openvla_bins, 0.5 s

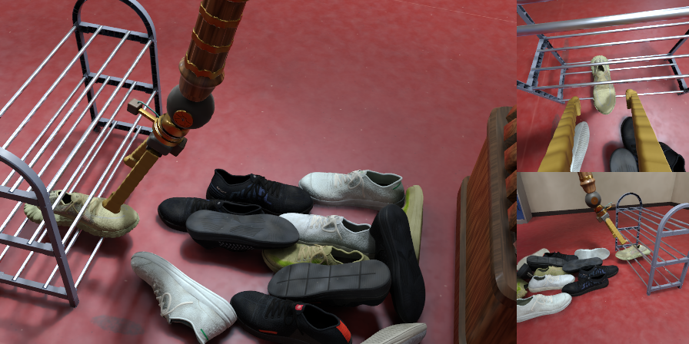R -314 26 1454, -56 50 66, 19 -70 69, 120. Camera 1277, 4 -70 -71

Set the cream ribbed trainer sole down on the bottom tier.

done
